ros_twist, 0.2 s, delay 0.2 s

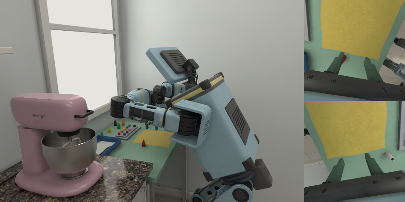R 422 -197 104, 0 0 -100, 99 14 0, 56. L 393 -12 106, 0 1 -100, -99 -13 0, 54. Base. Camera -253 1151 609, 47 -85 -24, -88 -47 -3

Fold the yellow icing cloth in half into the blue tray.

right_twist: {linear: {x: -0.001, y: -0.004, z: -0.050}, angular: {x: 0.00, y: 0.00, z: 0.00}}
right_gripper: {position: 0.056}
left_twist: {linear: {x: 0.000, y: 0.001, z: -0.050}, angular: {x: 0.00, y: 0.00, z: 0.00}}
left_gripper: {position: 0.054}
cmd_vel: {linear: {x: 0.000, y: 0.000}, angular: {z: 0.00}}
